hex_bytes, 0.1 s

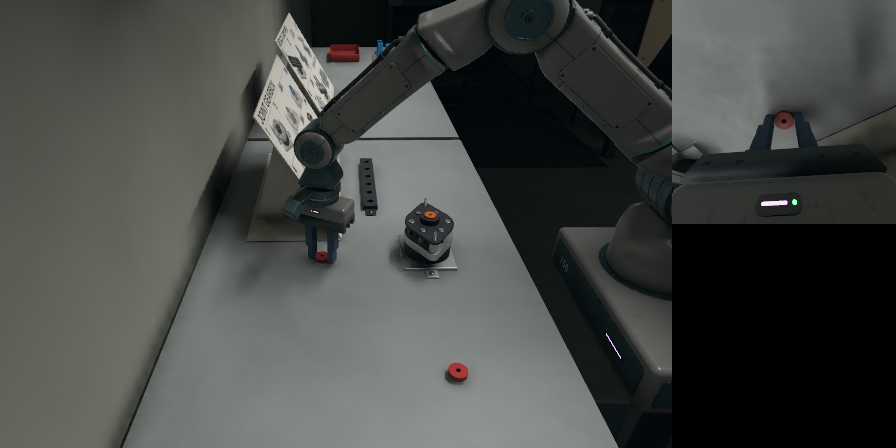R -32 546 732, -1 100 -1, -91 0 42, 30. Camera 563, -1 55 84, 100 1 0

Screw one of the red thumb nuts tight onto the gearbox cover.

802802804800800800DA1
